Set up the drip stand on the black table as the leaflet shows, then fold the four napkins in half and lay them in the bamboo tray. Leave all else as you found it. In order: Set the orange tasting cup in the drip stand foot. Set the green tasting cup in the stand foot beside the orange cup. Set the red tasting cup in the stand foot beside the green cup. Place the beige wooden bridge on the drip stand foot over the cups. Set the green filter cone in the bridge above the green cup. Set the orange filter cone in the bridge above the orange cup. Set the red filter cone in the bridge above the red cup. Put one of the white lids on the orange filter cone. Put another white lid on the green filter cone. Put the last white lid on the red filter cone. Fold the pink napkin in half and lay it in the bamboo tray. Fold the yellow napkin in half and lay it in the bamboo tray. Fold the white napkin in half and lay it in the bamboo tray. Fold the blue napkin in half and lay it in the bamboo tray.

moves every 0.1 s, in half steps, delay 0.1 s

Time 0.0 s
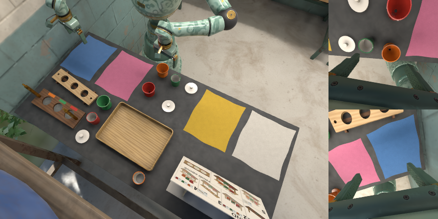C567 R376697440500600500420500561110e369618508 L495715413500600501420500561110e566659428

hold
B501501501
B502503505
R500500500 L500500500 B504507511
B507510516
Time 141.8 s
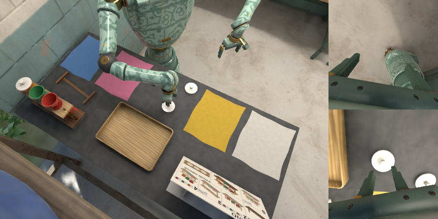C567 R499739364500600500515500599039e429679384 L590740444500600501407500464110e619673510

R498526502
R498532502
R498534502
R500534500500502498497
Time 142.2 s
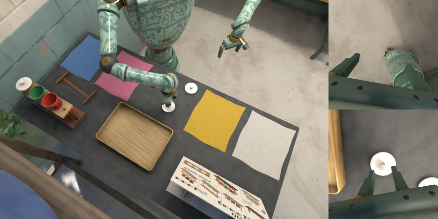C567 R498746364500600500515500599039e430683385 L590740444500600501407500464110e619673510

R500534500
R498534500500500500500
R500526500
R500518502
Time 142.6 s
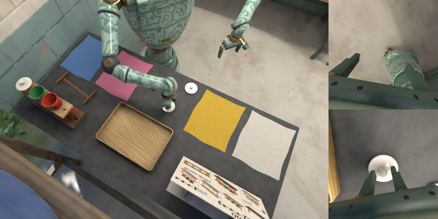C567 R498753364500600500516500599036e431686387 L590740444500600501407500464110e619673510

R500510500
R500502500
hold
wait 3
R498498500500500500497
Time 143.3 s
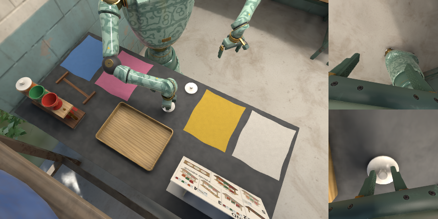C567 R499755364500600500516500599036e431687387 L590740444500600501407500464110e619673510

R498498500500500500497
R500500500500500500497
hold
R500500502500500500497
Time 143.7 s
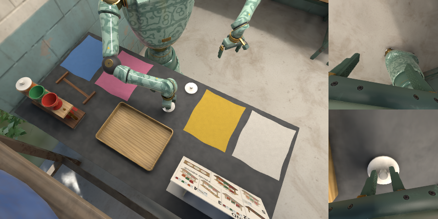C567 R498755364500600500516500599030e431687387 L590740444500600501407500464110e619673510

hold
R500498500500500500497
R500498500
R500498500500500500497
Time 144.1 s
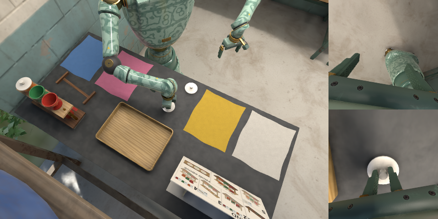C567 R498755364500600500516500599024e431687387 L590740444500600501407500464110e619673510

hold
R498500502500500500497
hold
R500500500500500500497
